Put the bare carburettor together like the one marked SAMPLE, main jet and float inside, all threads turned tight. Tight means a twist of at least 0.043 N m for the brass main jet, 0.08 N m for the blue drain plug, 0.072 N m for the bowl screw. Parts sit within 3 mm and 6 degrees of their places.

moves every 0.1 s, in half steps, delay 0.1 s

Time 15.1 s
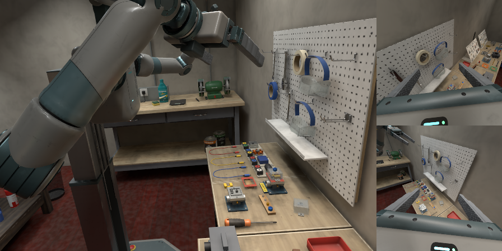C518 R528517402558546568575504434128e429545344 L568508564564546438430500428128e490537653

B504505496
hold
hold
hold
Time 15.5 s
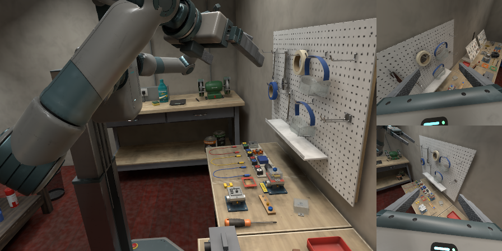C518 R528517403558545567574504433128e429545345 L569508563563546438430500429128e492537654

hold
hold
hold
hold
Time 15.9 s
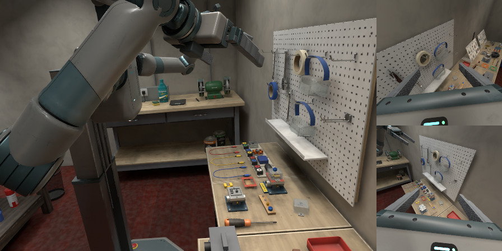C518 R529517402558545568574505433128e429545345 L569508563563546438430500429128e492538654

hold
hold
Re507504501
Re519512503
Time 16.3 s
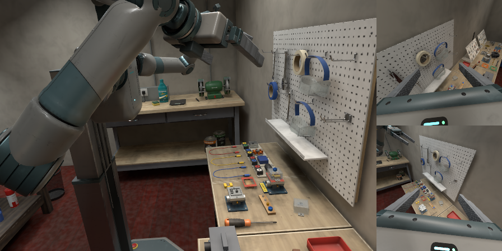C518 R528517402558545568574505433128e429545345 L569508563563546438430500429128e492537654

Re523520505
Re527522506
Re529524507
Re533524508
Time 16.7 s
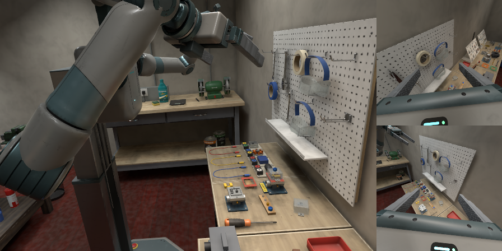C518 R529517402558545568574505433128e432548345 L569508563563546438430500429128e492538654

Re534528510
Re534526510
Re536526511
Re537526512
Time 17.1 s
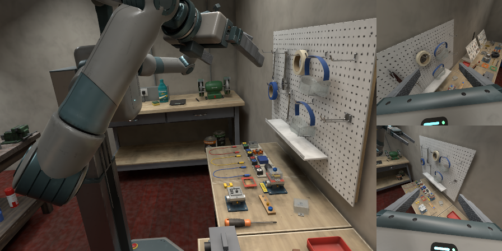C518 R528517402558545567574504433128e437553347 L569508563563546438430500429128e492538654

Re543528515
Re545530516
R500504506499498501460 L497498506
R502514513496494502460 L496498513
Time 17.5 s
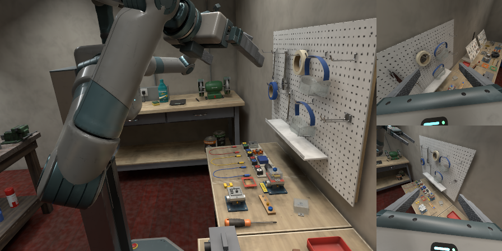C518 R528517402558545568574505433128e444558350 L569508563563546438430500429128e492537654

R508536524492488506460 L497498527
R516562542486480509500 L497498545
R524590557481474512500 L496498564
R530610571477466514500 L497500581
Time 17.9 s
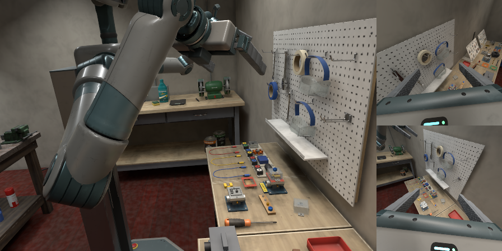C518 R531526408549553570580504441099e447557350 L569507569563546438430500429128e488538657

R533622576474464514468 L497500584
R535628578474462514500e561488510 L495500582
R535632575472462513500e582516526 L496498570
R536632573472462510500 L497498551
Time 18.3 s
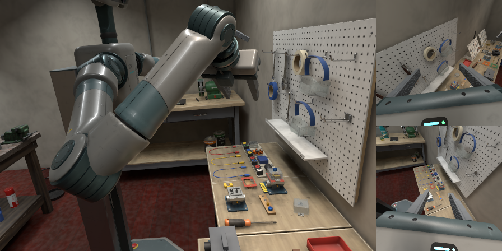C518 R538548421528566569591504459067e455555351 L568508583563546437430500429128e480538662

R536632570471462508500 L499498531
R537632569471464506500 L498498514
R536632568471464506500
R534630566470464503500
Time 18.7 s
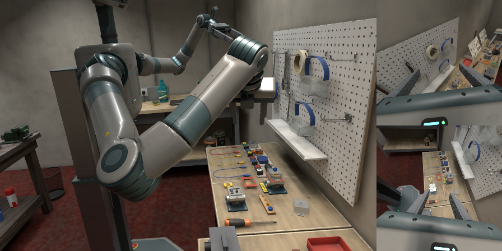C518 R544571433511578561598503479067e472563360 L569508587563546438430500429128e478538663

R534630566469464501500
R536632565470466500500e578528563
R536632562472466499500e571526565
R537634558472468499500
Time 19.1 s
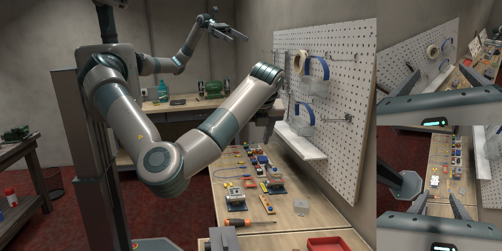C518 R550590443499587550600502498067e482568369 L568508587563546438430500429128e478538663

R537634558471468496500 L496498499
R538634556473468494500
R538634556473468491500
R538634556473468491500
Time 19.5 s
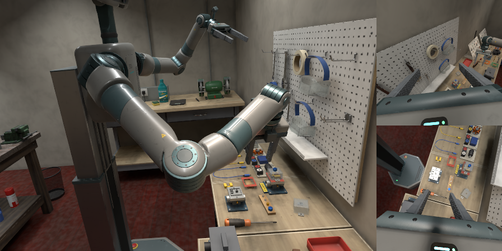C518 R557613452492594534599502517067e493573381 L568508587563546438430500429128e477538664

R538632556474468490500
R539632555475468488500
R541634553477470487500
R541634553477470487500
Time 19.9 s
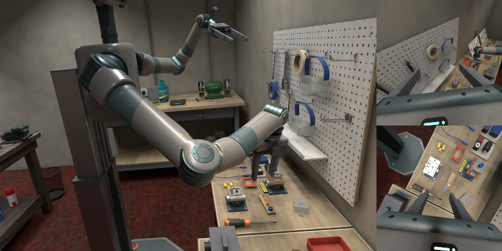C518 R564639463492598516593501537067e503581399 L568508587563546438430500429128e477538664

R539630552477472487500e530536600
R536620549480472487500e524534598
R532602542484476488500
R524576530488482489500
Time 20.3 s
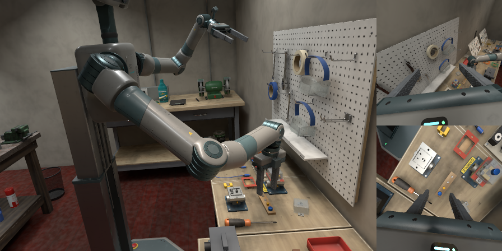C518 R570658471496600504586501551067e507585412 L568508587563546438430500429128e477538664

R515548516
R506522505497496494500
hold
hold
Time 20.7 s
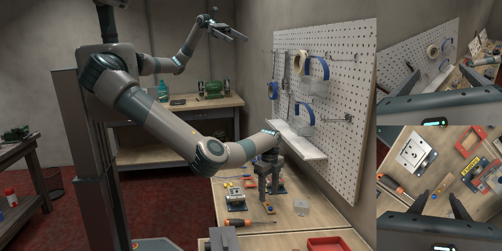C518 R573667474500600500583500556067e508587420 L568508587563546438430500429128e477538664

R499498499
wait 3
L496496496
R497496497 L494496495
hold
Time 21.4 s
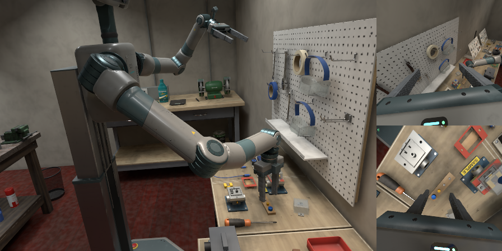C518 R573667474500600500583500556067e508587420 L568508587563546438430500429128e477537664

L496496496
R497498497
hold
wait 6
R497502500500502500460
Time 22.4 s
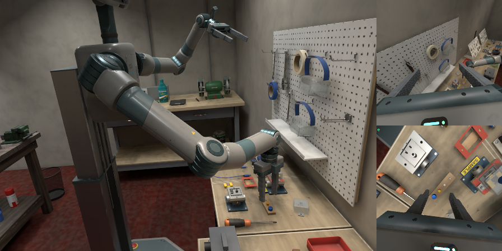C518 R573666474500600500583500556067e508587419 L568507587563546438430500429128e478537664

R497508500
R496518502500504500500
R496528502
R496534502
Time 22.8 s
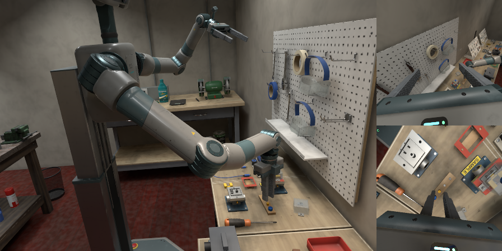C518 R573668474500600500584500555027e508588420 L568507587563546438430500429128e478537664

R497536500
R499530499
R499522499
hold
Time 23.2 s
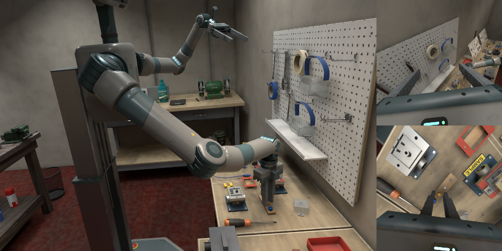C518 R573674475500600500584500554027e507590422 L568507587563546438430500429128e478537664

R497504497500502500473
hold
hold
hold
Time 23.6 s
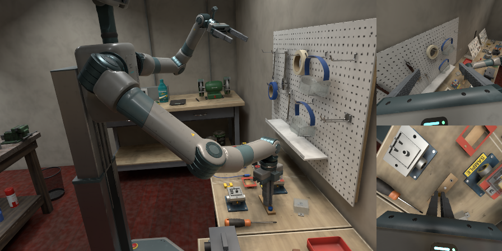C518 R572675475500600500584500554009e507590423 L568507587563546438430500429128e478537664

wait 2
R499490499
R499480499
R496460499500496500500
R492444500500488500500
R479430505500468500500
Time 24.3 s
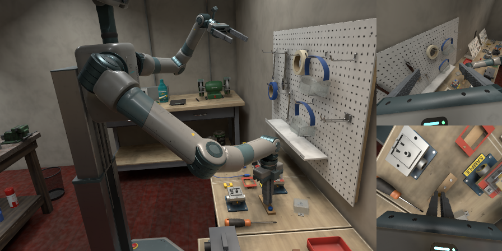C518 R572673475500600500584500554009e507589422 L568507587563546438430500429128e478537664

R467426510501446501500e506478467
R447428514501418501500
R434432519501394501500
R425438521500380500500
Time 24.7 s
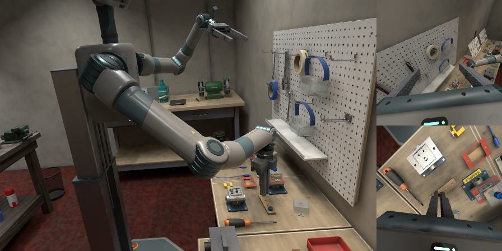C518 R568661476500600500567500574009e508586415 L568507587563546438430500429128e478538664

R420446522500374503500
R419460524500372503500e507470474
R420476522500372503500
R423498522500378503500
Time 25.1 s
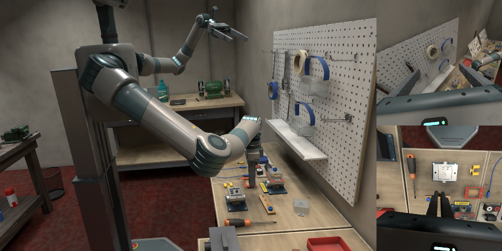C518 R555652480501600500502500600009e509580408 L568507587563546438430500429128e478538663

R432514519500390500500
R447520514500414500500
R462518509500440500500
R479510505500466500500
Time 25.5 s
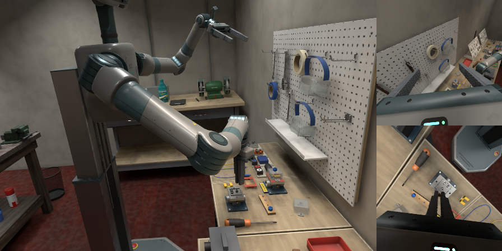C518 R543654484500600500437500577009e510577406 L568507587563546438430500429128e478537664

hold
hold
hold
hold
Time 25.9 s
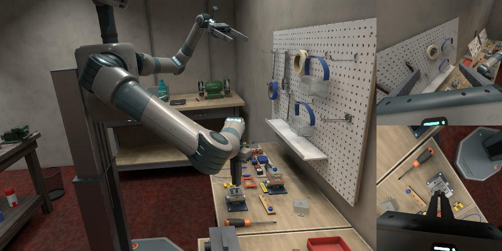C518 R541655484500600500429500571009e510577406 L568507587563546438430500429128e478537663

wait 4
R497502497
R497508497
R497514497
R499520499
R499520499
R499518499
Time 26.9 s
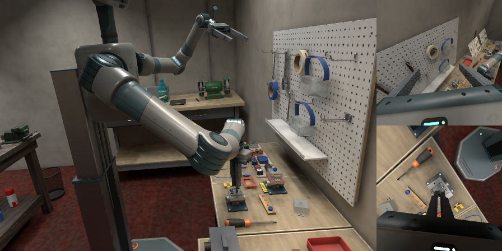C518 R541657484500600500429500571009e509578406 L568507587563546438430500429128e478537664

R499514499
hold
R497504497
hold
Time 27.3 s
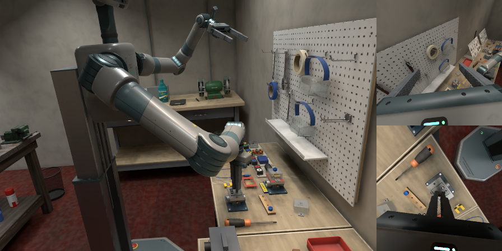C518 R541660484500600500429500571009e509579407 L568507587563546438430500429128e478537664

hold
R497502497501524501500
R497502497501552501500e486524506
R497502497501594501500
R497502500500622500500
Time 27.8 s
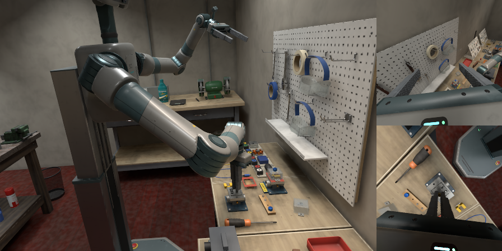C518 R541660484500600500442500581009e507582407 L568507587563546438430500429128e478537664

R497502500500642500500
R497502500500648500500e464554519
R497502500500650500500
R499502499500652500500
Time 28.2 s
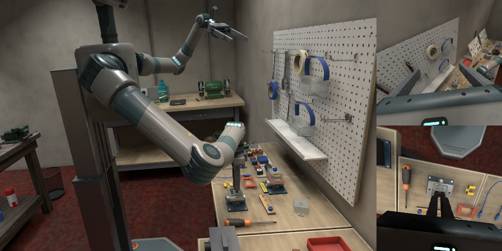C518 R541660484500600500517500598009e501590409 L568507587563546438430500429128e478537663

R499502499501652499500e459558527
R499502499501652499500
R499502499501652499500
R499502499501652499500e454556542
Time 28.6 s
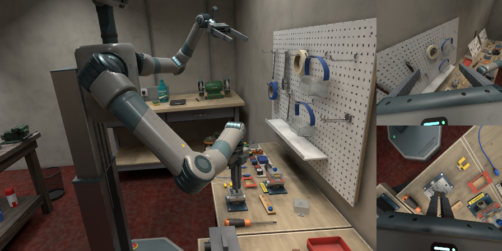C518 R541660485500600500587500550009e495599414 L568507587563546438430500429128e478538663

R499502499501652499500
R499502499501650499500e449558553
R499502499501650499500
R499502499501652499500
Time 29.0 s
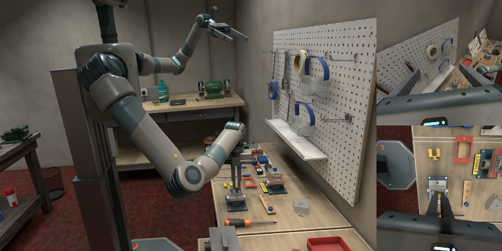C518 R542660485500600500594499466009e487608421 L568507587563546438430500429128e478537663

R499502499501652499500e450552570
R499502499503652500500
R499502499501652499500e449546586
R499502499500652500500
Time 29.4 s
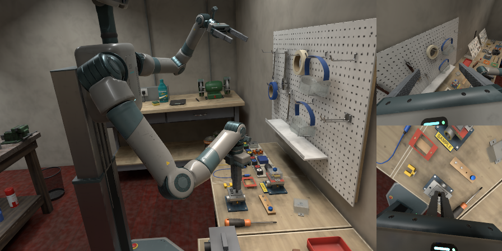C518 R542660484500600500534500406009e478616433 L568507587563546438430500429128e478538663

R497502497500650500500e461528578
R497502497500646500500e476516551
R497502497501644499500e488508525
R497502497500642500500e499502507
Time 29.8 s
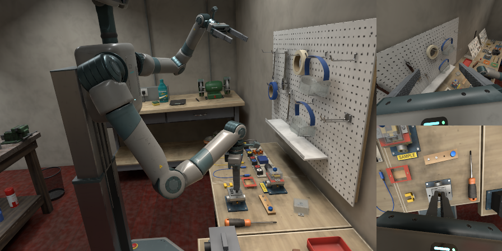C518 R542660484500600499460499408009e473620442 L568507587563546438430500429128e478537663

R497502497500626500500e505498494
R497502497500604500500e512492481
R497502497500568500500
Re509494487
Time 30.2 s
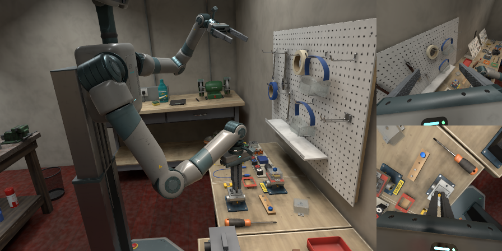C518 R542660484500600499406500465009e474619441 L568507587563546438430500429128e478537663

hold
R497502497500504500500
hold
hold
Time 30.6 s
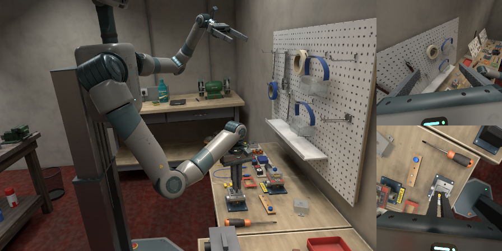C518 R541660484500600500403500474009e474619440 L568507587563546438430500429128e478537663

R499502499500476500510e525482461
R500500500500448500509e551460420
R500500500500410500500e586426376
R498498496501384501500e591414380
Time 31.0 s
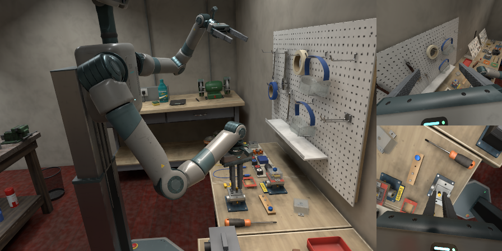C518 R542660485500600499409500458018e481614430 L568507587563546438430500429128e478537663

R495500493501364501500
R494498495503354503500
R496498499501350501500
R499496499501350501500
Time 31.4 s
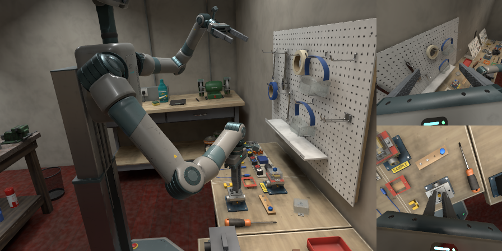C518 R541660484500600499465499406018e492602416 L568507587563546438430500429128e478537663

R499498499501350501500
R500498497501352501500
R497498497501352501500
R497498497501350501500
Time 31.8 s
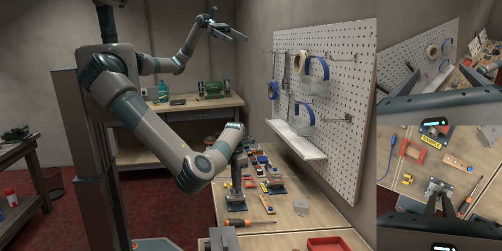C518 R542660484501600499549499413018e500592410 L568507587563546438430500429128e478537663

R497498497501350501500
R499498499500350500500
R499498499500352500500e532456491
R499498499500350500500
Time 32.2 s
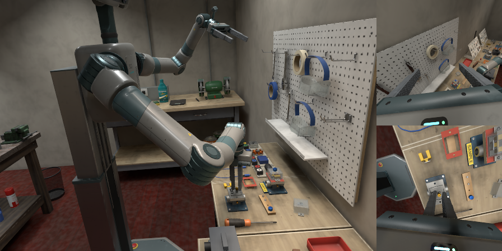C518 R541660484501600500598499481018e506583407 L568507587563546438430500429128e478537663

R497498497501350501500
R497498497501350501500
R497498497500350500500
R499498499500350500500
